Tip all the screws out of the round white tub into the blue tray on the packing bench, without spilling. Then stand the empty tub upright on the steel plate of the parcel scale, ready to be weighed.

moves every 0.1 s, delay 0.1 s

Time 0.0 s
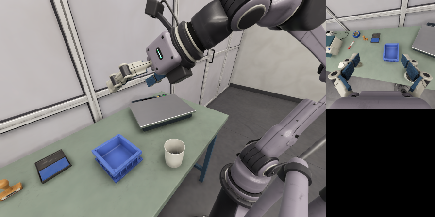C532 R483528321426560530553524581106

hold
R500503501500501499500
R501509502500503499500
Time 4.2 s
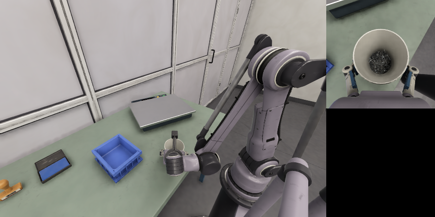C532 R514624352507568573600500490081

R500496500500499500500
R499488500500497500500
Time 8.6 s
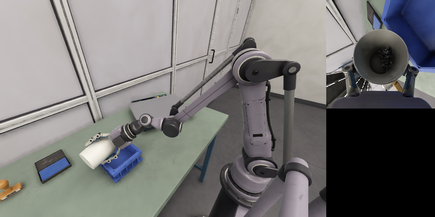C532 R436603335415546475552581472081

R503499506485503507500
R503498506486502506500
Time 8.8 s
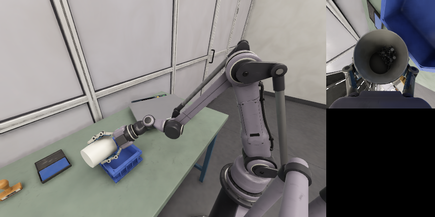C532 R437603336412539472547579462081

R502498505488502505500
R502498504490502504500
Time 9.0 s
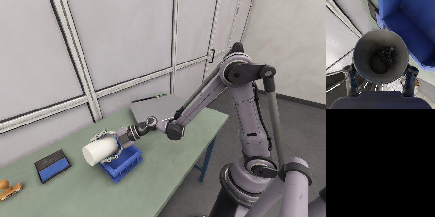C532 R437602337410532470543577453081

R502497504490501504500
R502497505490501504500
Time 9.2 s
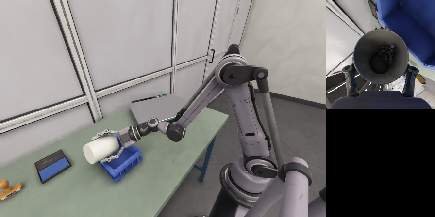C532 R438602338409527469540574447081

R502497504491502504500
R502496504491502504500
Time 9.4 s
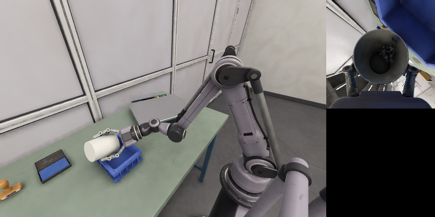C532 R438601339408521468537571441081

R503495504490502504500
R503495505490501504500
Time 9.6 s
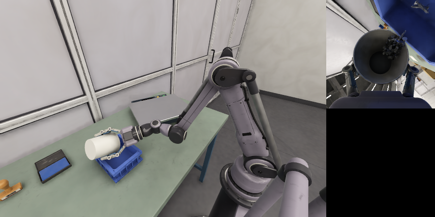C532 R439600340407516468534568435081

R503495504491501504500
R502496504492501504500
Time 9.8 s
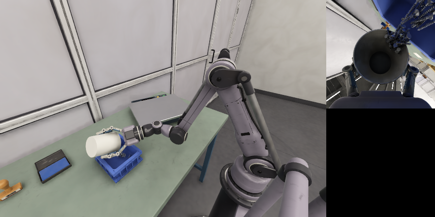C532 R439599341406511468532564430081

R502497503494501503500
R501498502496501502500
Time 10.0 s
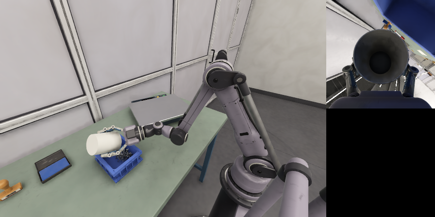C532 R440598342406507468529560426081

R501499501
hold
